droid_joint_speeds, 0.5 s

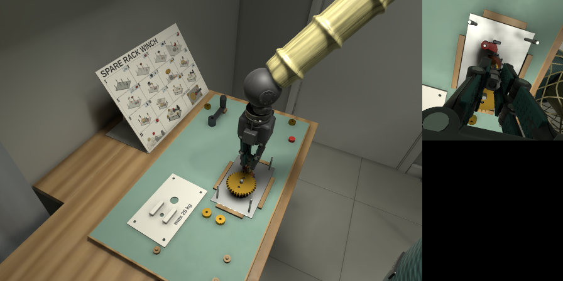R joints 149 12 31 120 -37 -43 126, 599 -48 111, 0 0 -100, -96 -26 0, 17. Torso joints 522. Camera 309 438 701, 49 -54 -69, -73 -69 2

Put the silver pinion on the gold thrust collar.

[-0.04, -0.03, -0.03, 0.01, -0.02, 0.07, 0.02, 0.92, -0.001]
